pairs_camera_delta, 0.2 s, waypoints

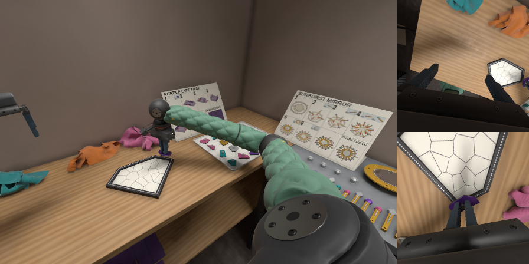R -161 87 813, 0 87 49, -84 -27 48, 11. L -533 22 475, -1 87 49, 67 -36 65, 110. Base. Camera 551, 1 -87 -49

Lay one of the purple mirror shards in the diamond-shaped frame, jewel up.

R: position x=-12 y=+9 z=+0 rotation rx=+0.3 ry=+0.6 rz=+1.1 grip=-11 | L: position x=+1 y=+0 z=+0 rotation rx=+0.1 ry=+0.0 rz=+0.0 | base forward=+0 left=+0 turn_left=+0.0
